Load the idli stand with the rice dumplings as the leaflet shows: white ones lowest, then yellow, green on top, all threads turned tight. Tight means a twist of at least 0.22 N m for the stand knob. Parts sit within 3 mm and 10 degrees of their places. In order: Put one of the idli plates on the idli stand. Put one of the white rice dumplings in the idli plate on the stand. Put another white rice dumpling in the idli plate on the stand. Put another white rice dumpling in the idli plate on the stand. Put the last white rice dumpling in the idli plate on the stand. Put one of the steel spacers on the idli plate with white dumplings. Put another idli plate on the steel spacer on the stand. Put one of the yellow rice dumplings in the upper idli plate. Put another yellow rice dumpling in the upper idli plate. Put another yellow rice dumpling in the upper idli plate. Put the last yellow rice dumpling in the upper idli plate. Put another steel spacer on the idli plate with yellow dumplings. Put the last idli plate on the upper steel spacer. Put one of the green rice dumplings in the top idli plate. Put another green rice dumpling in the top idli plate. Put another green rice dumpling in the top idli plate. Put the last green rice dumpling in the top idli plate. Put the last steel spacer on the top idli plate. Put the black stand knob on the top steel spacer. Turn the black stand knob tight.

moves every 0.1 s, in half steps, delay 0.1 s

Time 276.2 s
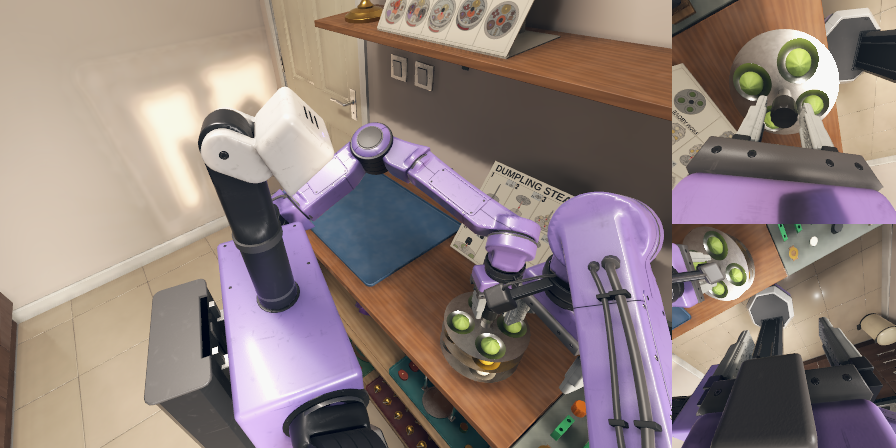C541 R557619312500600500531500405094e529589237 L565669362500600500401500485046e511600424

L500500500500352500500
L500500500500352500500e498494496
L500500500500352500500
L500498500501352498500
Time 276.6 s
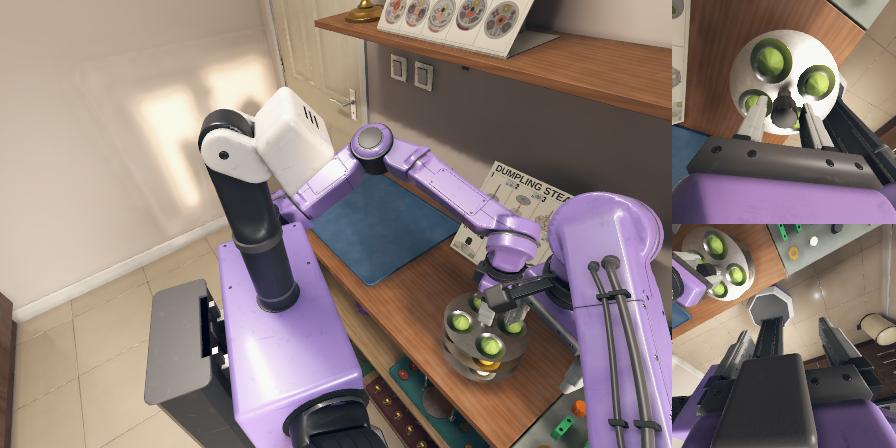C541 R557619312500600500531500405094e529589237 L565669362500600500445500417046e511600424

L500500500500352500500
L500500500500352500500
L500500500500350500500
L499500502500350500500
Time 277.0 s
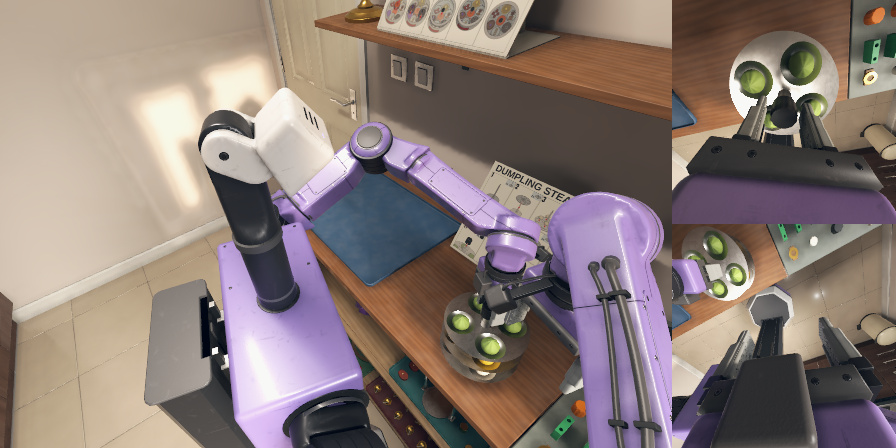C541 R557619312500600500531500405094e529589237 L566669362500600500524500403046e511599424

L498500499500352500500
L498500499500352500500
L500500500500352500500
L500500500500352500500
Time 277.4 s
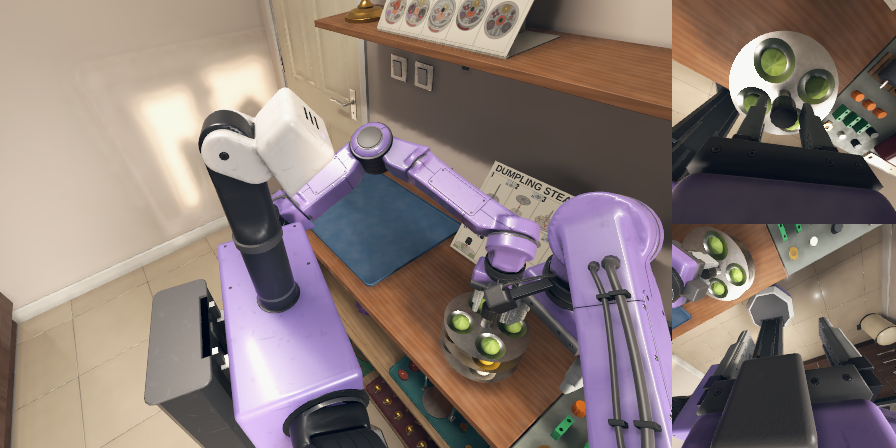C541 R557619312500600500531500405094e529589237 L565669362500600500588500453046e511600424

L500500500500352500500
L500500500500358500500
L500500500500396500500
hold
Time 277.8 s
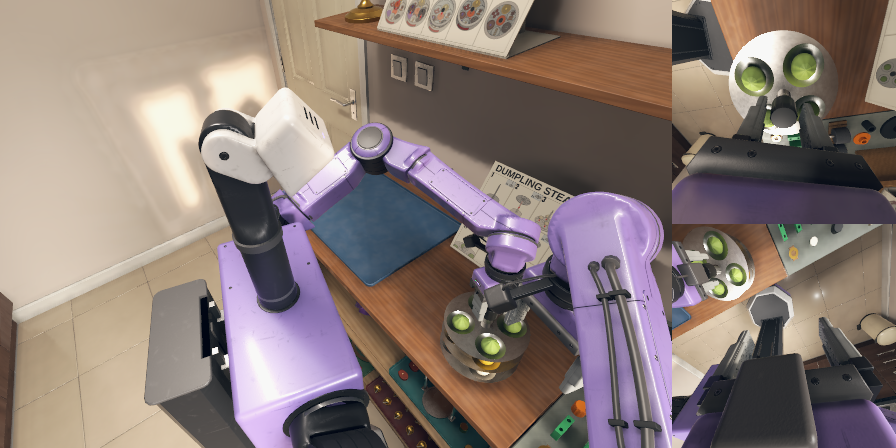C541 R557619312500600500531500405094e529589237 L566669362500600500594500533046e511600424

hold
hold
hold
hold
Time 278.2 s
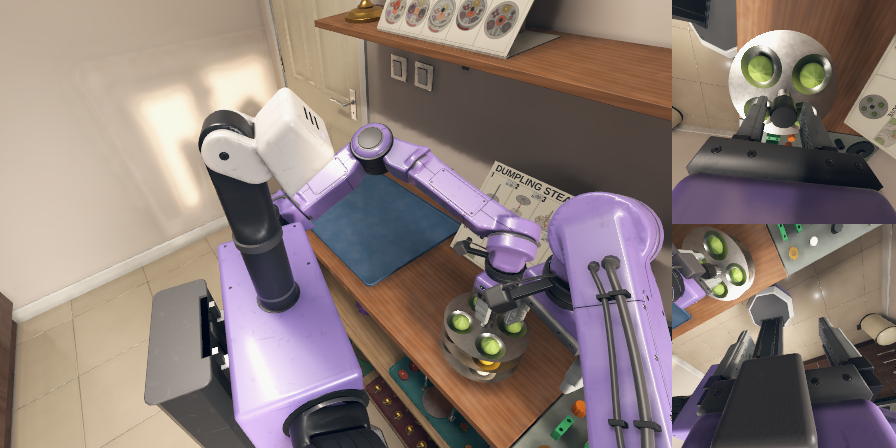C541 R557619312500600500531500405094e529589237 L566669362500600500583500556046e511600424

L499498502
L497498501499500502460
L497498501499500502460
L500498500500500500460
L500498500500500500490
L500498500500508500490
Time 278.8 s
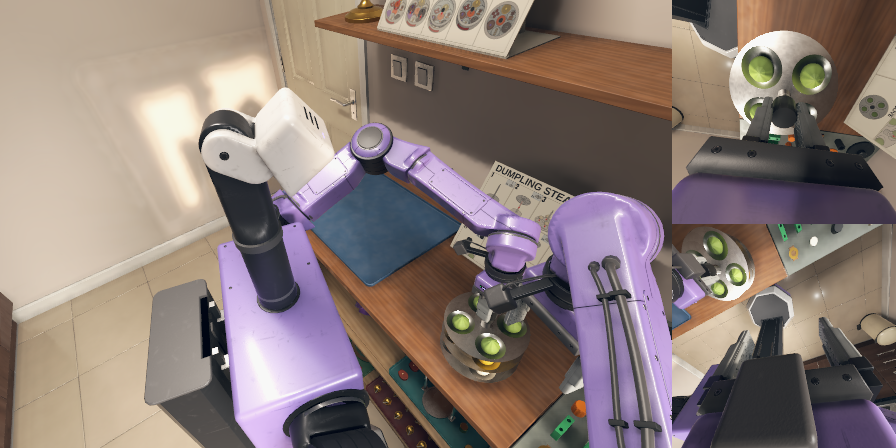C541 R557619312500600500531500405094e529589237 L565669362500600500583500556033e511600424

L500500500500546500490
L500502500500590500500
L500502500500624500500
L500504500500640500500
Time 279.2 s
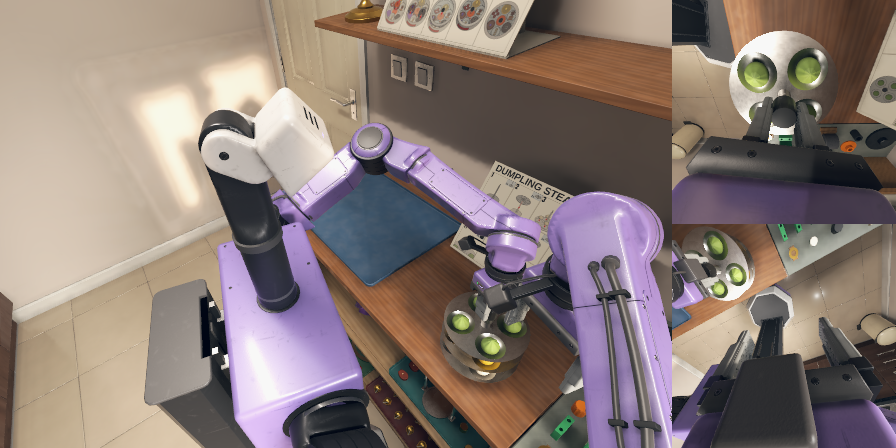C541 R557619312500600500531500405094e529589237 L565669362500600500596500529033e511600424

L500506500500646500500
L500506500500648500500
L499508502500648500500
L499508502500648500500
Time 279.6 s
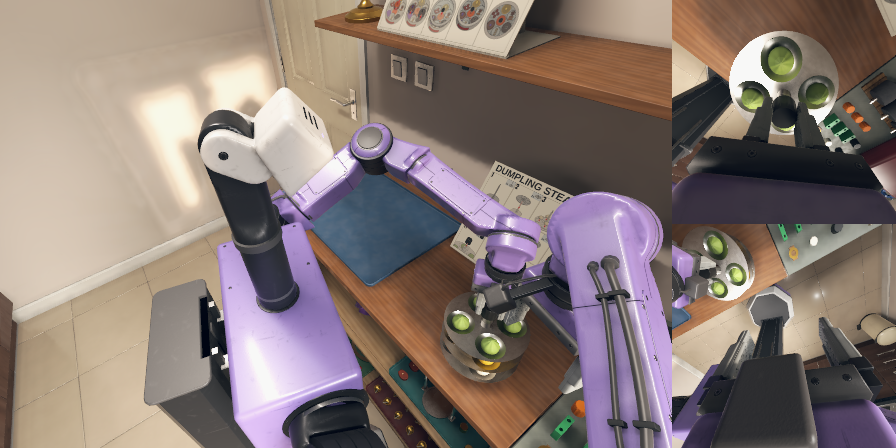C541 R557619312500600500531500405094e529589237 L565669362500600500587500451033e511600424

L499508502500648500500
L499508502500648500500
L499508502500648500500
L499508502500648500500
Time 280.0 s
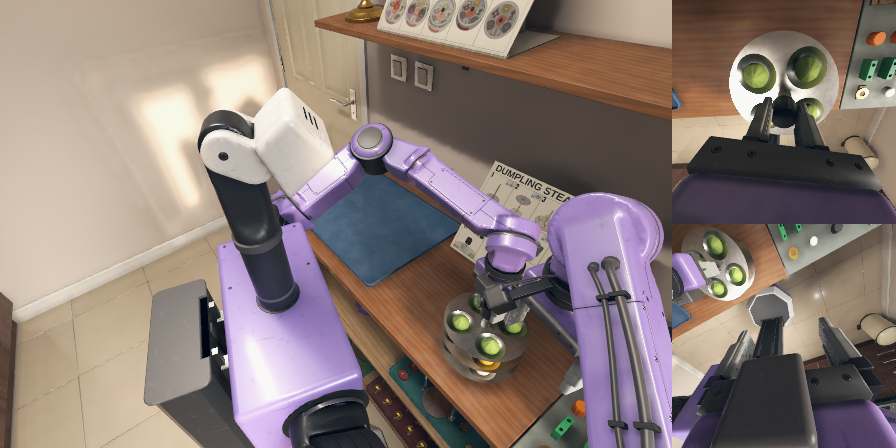C541 R557619312500600500531500405094e529589237 L565669362500600500523500403033e511600424

L499508502500648500500
L499508502500648500500
L499508502500648500500
L499508502500648500500
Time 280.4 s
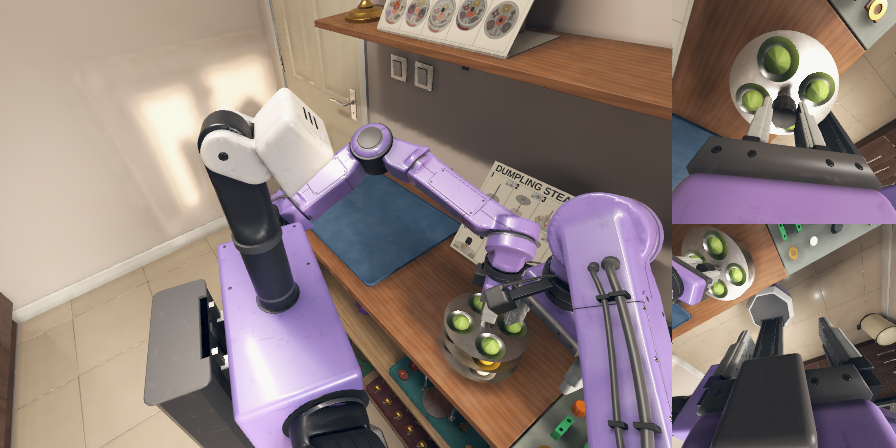C541 R557619312500600500531500405094e529589237 L565669362500600500444500417033e511600425

L499508502500648500500
L499508502500648500500
L499508502500648500500
L499508502500648500500
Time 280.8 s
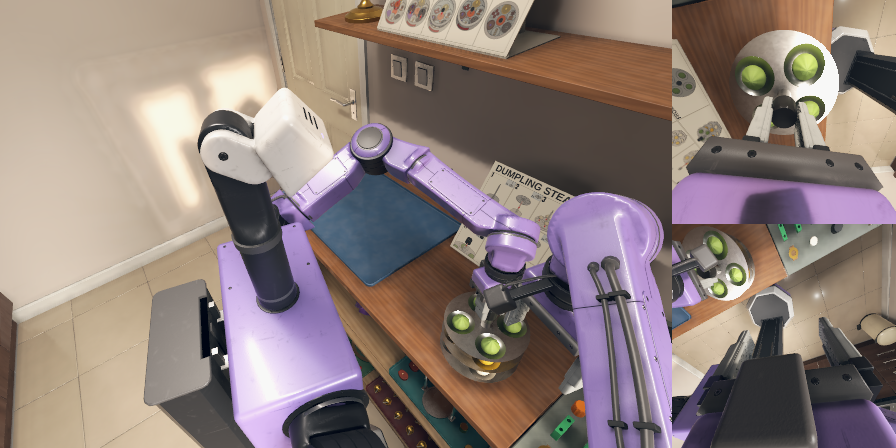C541 R557619312500600500531500405094e529589237 L565669362500600500401500485033e511600425

L499508502500648500500
L499508502500646500500
L499506502500648500500
L499504502500648500500
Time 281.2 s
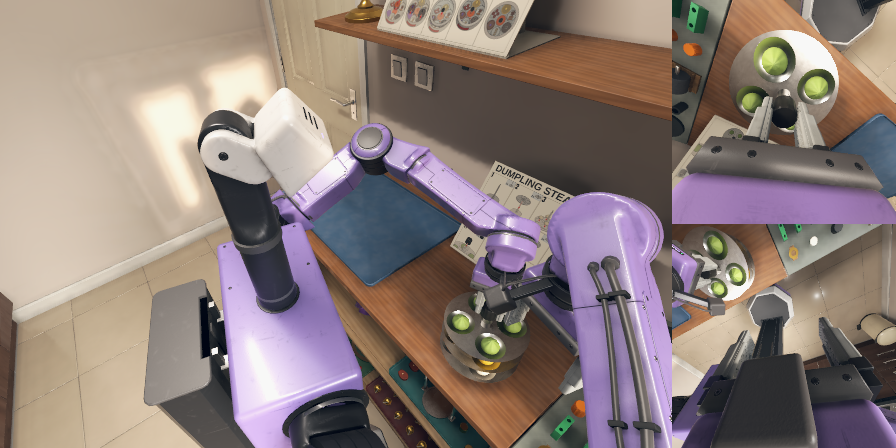C541 R557619312500600500531500405094e529589237 L565669362500600500422500563033e511600425

L499504502500648500500
L499502502500640500500
L500502500500604500500
L500500500500562500513
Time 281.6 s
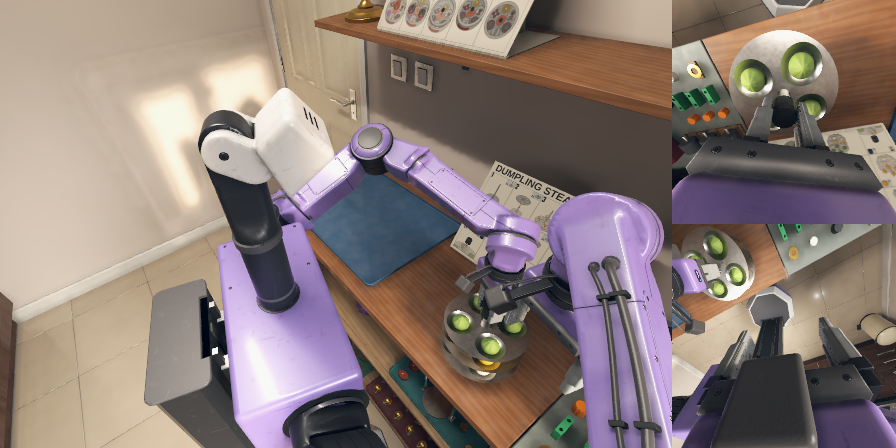C541 R557619312500600500531500405094e529589237 L565669362500600500491500600033e511600424

hold
hold
hold
L500500500500492500500
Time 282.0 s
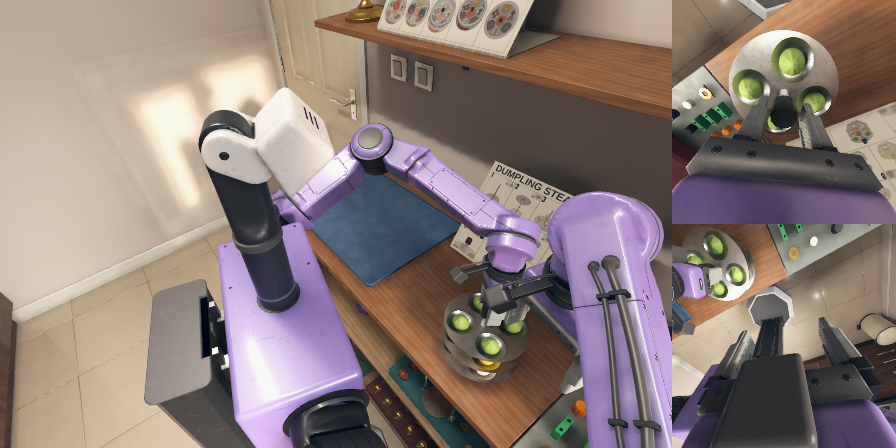C541 R557619312500600500531500405094e529589237 L565669362500600500510500600046e511600424

L499500502500454500500e498494499
L499500502500408500500
L500500500500374500500
L500500500500358500500
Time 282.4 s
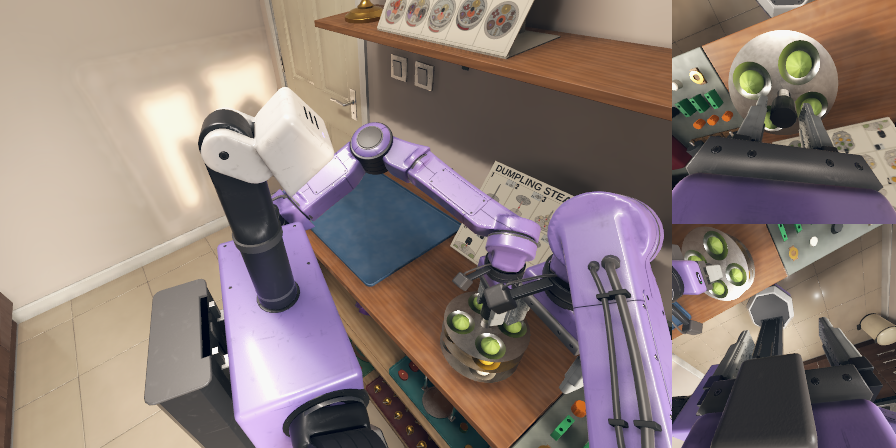C541 R557619312500600500531500405094e529589237 L565669362500600500481500598046e511600424

L500500500500354500500
L500500500500352500500
L500500500501352498500
L500500500501350498500
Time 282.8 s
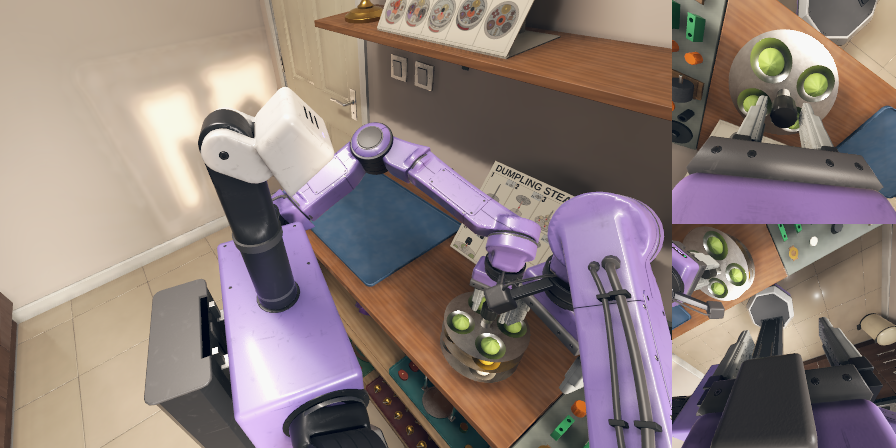C541 R557619312500600500531500405094e529589237 L565669362500600500415500553046e511600424

L500500500501352498500
L500500500498352499500
L500500500498352499500e498496499
L499500502500350500500
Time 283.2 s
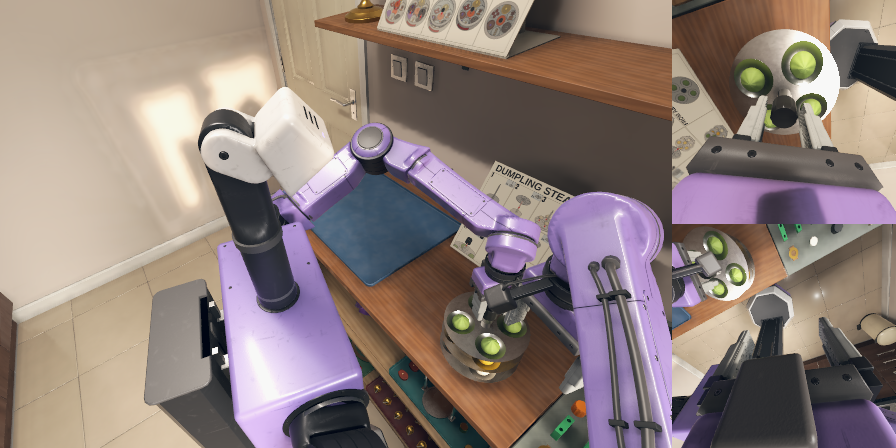C541 R557619312500600500531500405094e529589237 L565670362500600500404500473046e511600424

L499500502500350500500
L499500502500350500500
L500500500500352500500
L500500500500352500500
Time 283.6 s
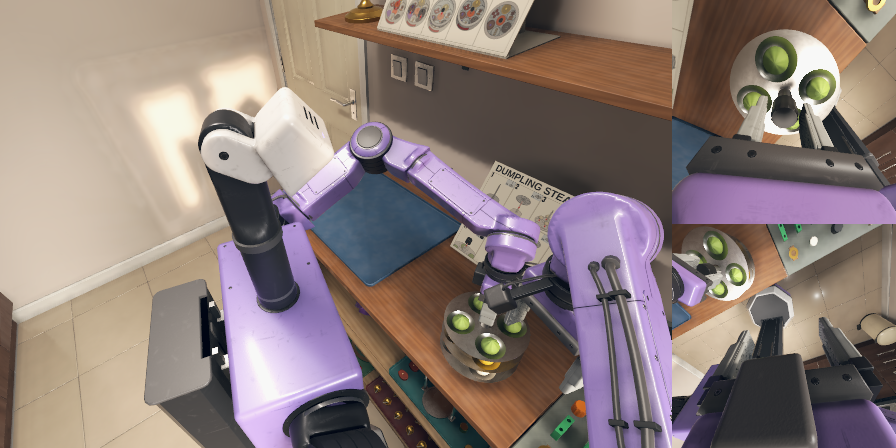C541 R557619312500600500531500405094e529589237 L565669362500600500465500406046e511599424

L500500500500352500500
L498500499500352500500
L498500499500352500500
L498500499500352500500
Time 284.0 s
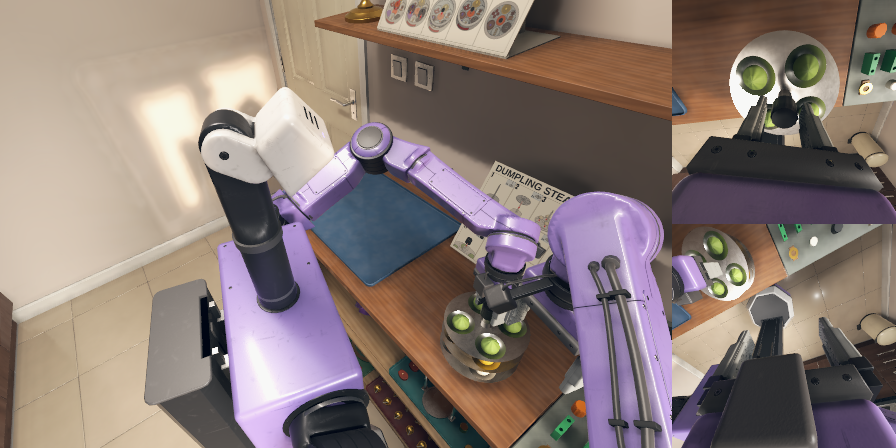C541 R557619312500600500531500405094e529589237 L565669362500600500536500407046e511600424

L500500500500352500500
L500500500500350500500
L500500500500350500500
L500498500500352500500e498494496
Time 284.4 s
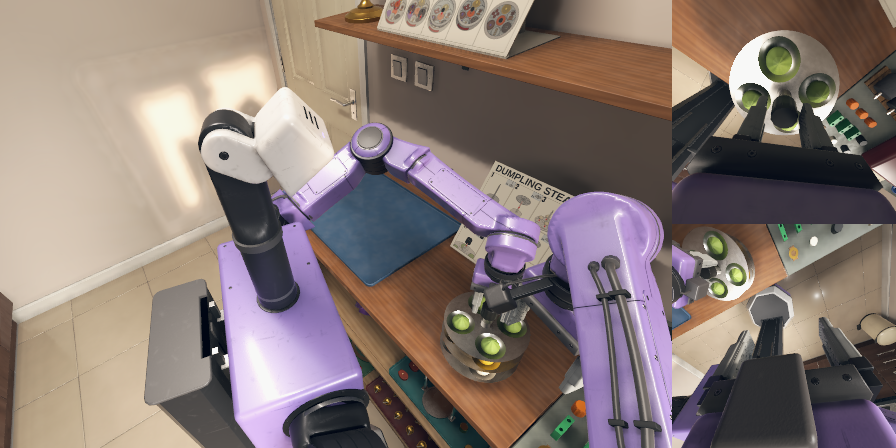C541 R557619312500600500531500405094e529589237 L565670362500600500593500464046e511600424

L500498500500352500500
L500498500500360500500
L499500502500398500500
L499500502500442500500
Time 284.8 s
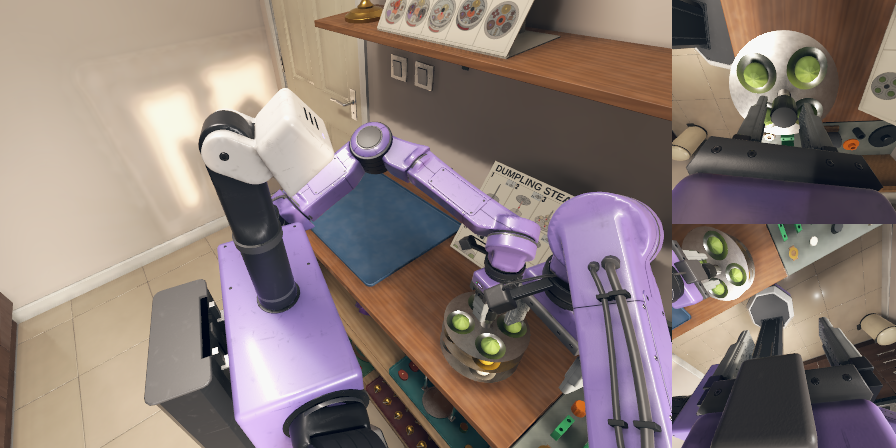C541 R557619312500600500531500405094e529589237 L565669362500600500590500543046e511599424

hold
hold
hold
hold
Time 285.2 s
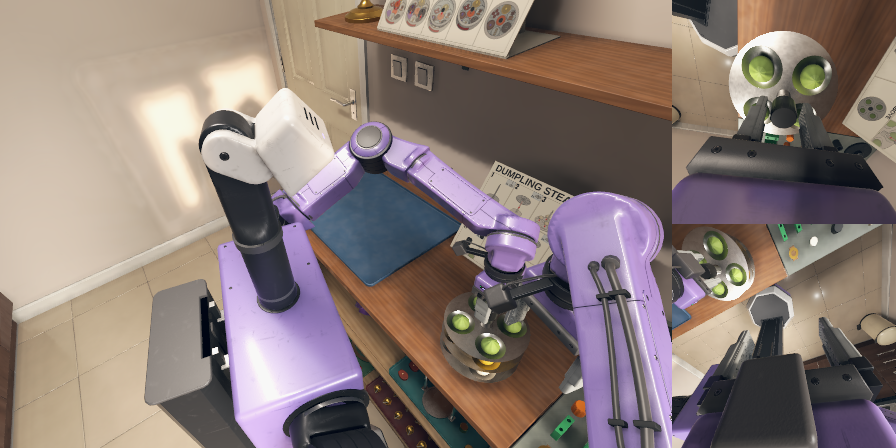C541 R557619312500600500531500405094e529589237 L565669362500600500582500557046e511599424

L501500498
L499502497499500502460
L499502497499500502460
L500500500500500500460
hold
L500500500500508500500
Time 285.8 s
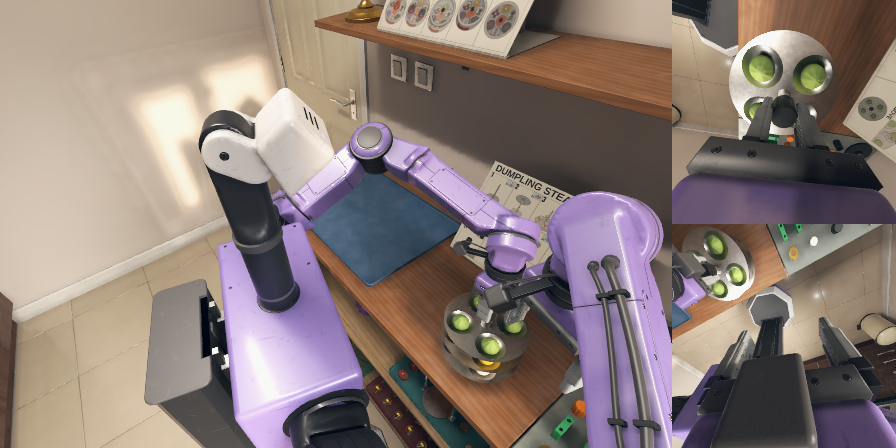C541 R557619312500600500531500405094e529589237 L565669362500600500582500557033e511599424

L500502500500542500500
L500502500500584500500
L500504500500616500500
L500506500500630500500
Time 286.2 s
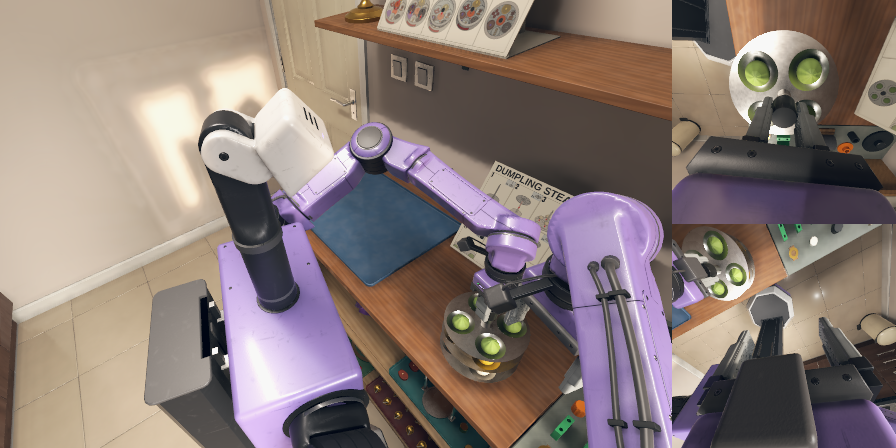C541 R557619312500600500531500405094e529589237 L565669362500600500594500533033e511599424

L500508500500634500500
L500508500500636500500
L500510500500636500500
L500512500500638500500
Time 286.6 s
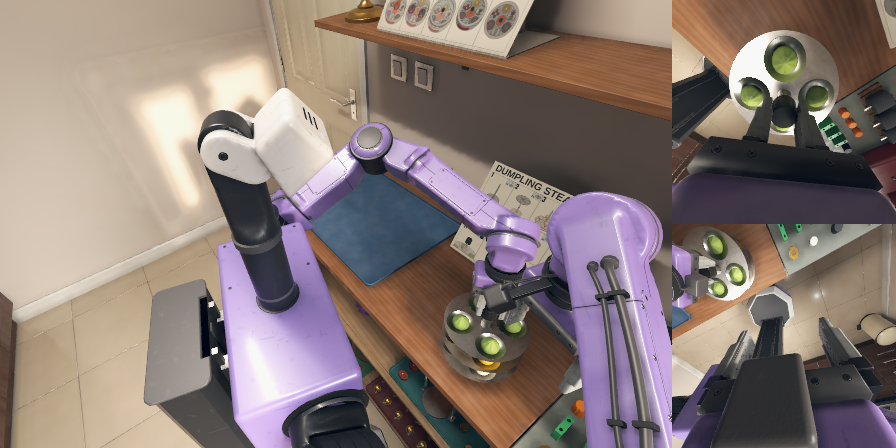C541 R557619312500600500531500405094e529589237 L565669362500600500592500461033e511600424

L500512500500638500500
L500514500500638500500
L500516500500636500500
L500516500500636500500
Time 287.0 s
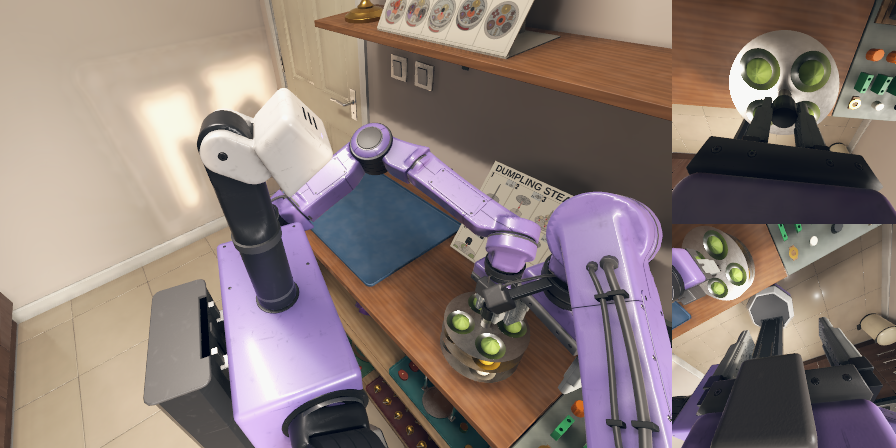C541 R557619312500600500531500405094e529589237 L565669362500600500539500408033e511600424

L500516500500636500500
L500518500500638500500
L500518500500638500500
L500518500500638500500
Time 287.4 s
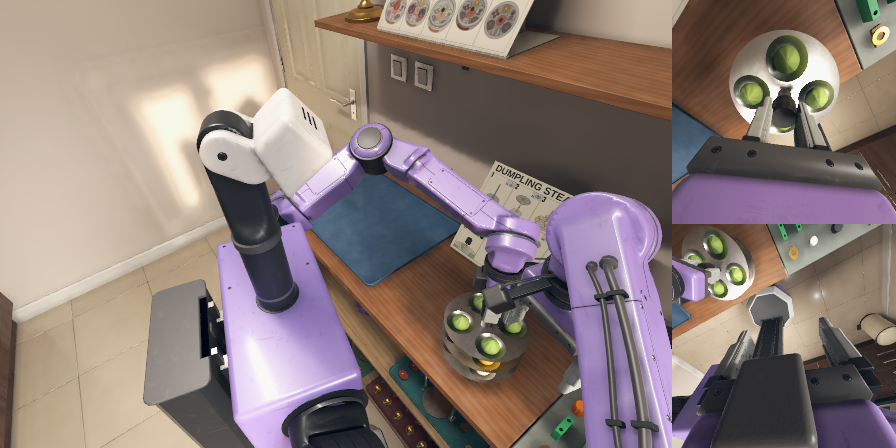C541 R557619312500600500531500405094e529589237 L565670362500600500464500407033e511600424

L500518500500638500500
L500518500500638500500
L501518498500636500500
L501518498500636500500
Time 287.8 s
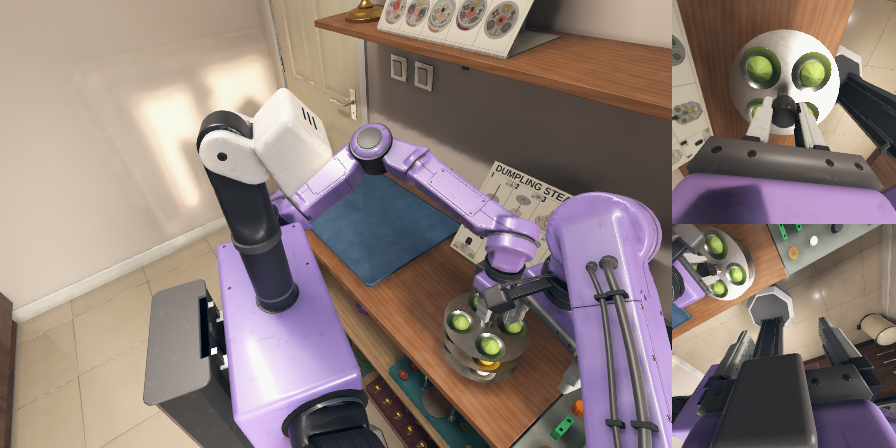C541 R557619312500600500531500405094e529589237 L565670362500600500409500458033e511600424

L501518498500638500500
L501518498500638500500
L501518498500638500500
L500518500500634500500
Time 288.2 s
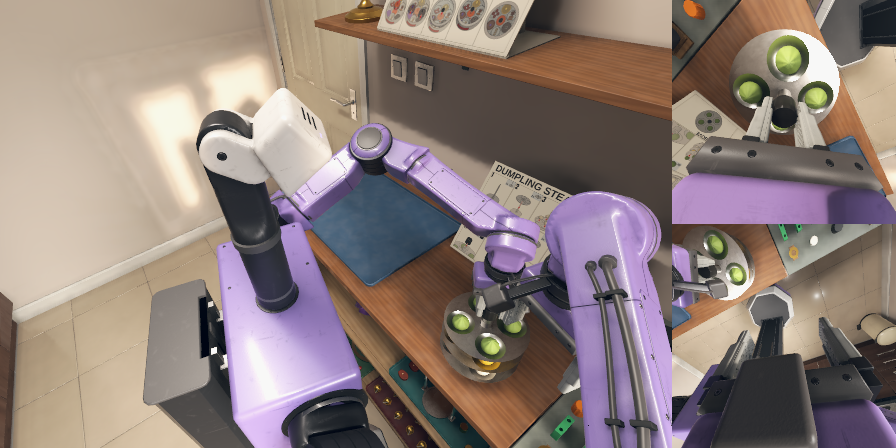C541 R556619312500600500531500405094e529589237 L565670362500600500405500532033e512600424

L500518500500622500500
L500518500500608500500
L498518499500592500500
L498518499500578500500
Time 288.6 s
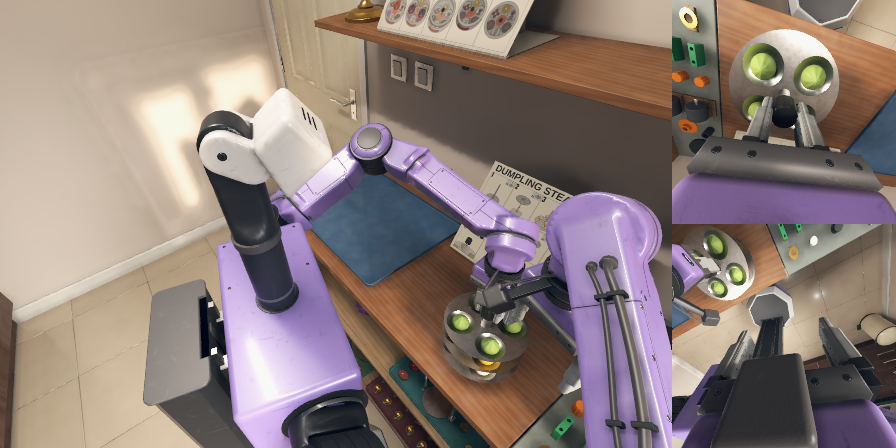C541 R556619312500600500531500405094e529589237 L565670362500600500445500583033e511600424

L500516500500564500500
L503516499499552502500
L503516499499536502500
L503516499499522502500
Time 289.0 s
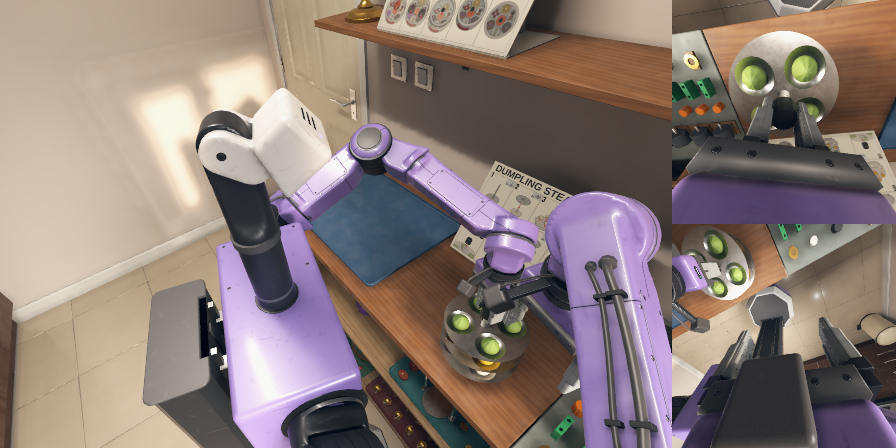C541 R556619312500600500531500405094e529589237 L565670362500600500475500597032e512600424

hold
hold
hold
hold
L503516499500520500500
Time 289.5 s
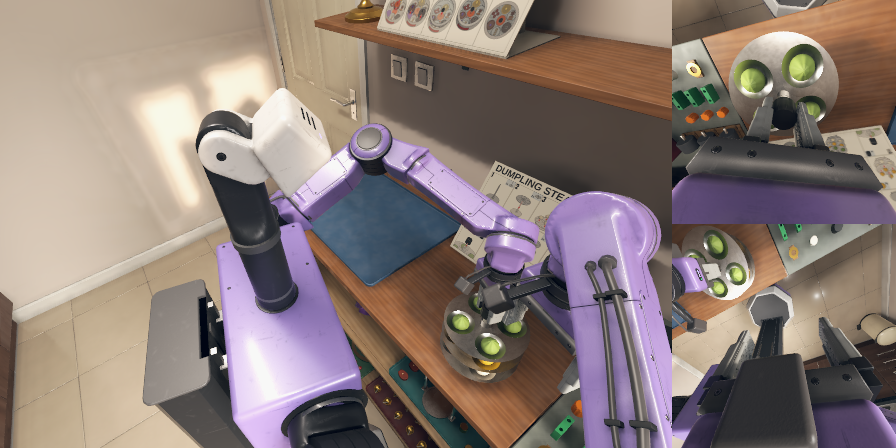C541 R556619312500600500531500405094e529589237 L565670362500600500481500598032e512600424

L503516499500536500500
L503516499500546500500
L503516499500546500500
L503516499500534500500
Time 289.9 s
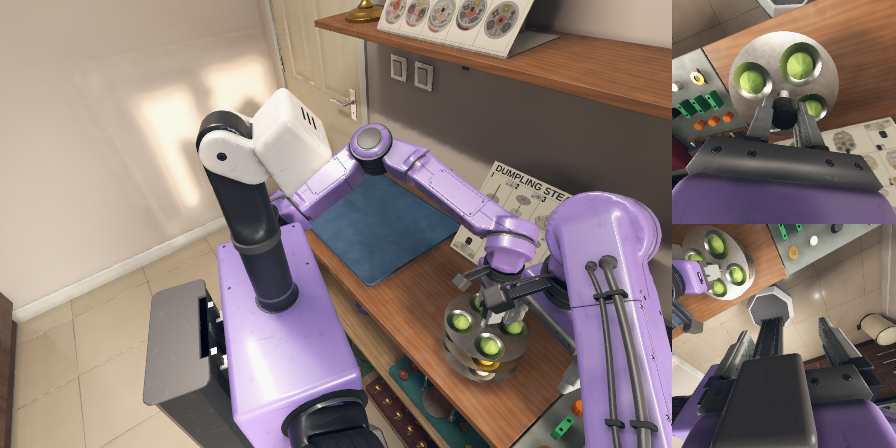C541 R556619312500600500531500405094e529589237 L565670362500600500493500600032e512600424

hold
hold
hold
hold
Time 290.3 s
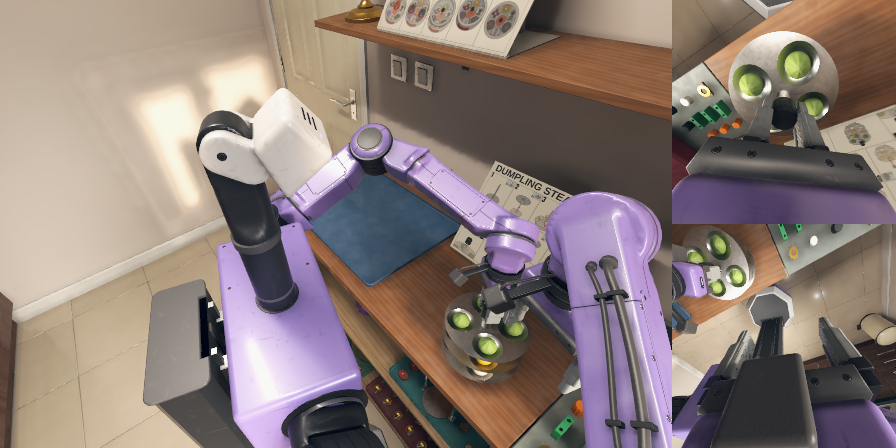C541 R556619312500600500531500405094e529589237 L565670361500600500506500600032e512600424

L500512500
L500508500499502502500
L500506500
L500502500499500502500
hold
L500502500500498500523
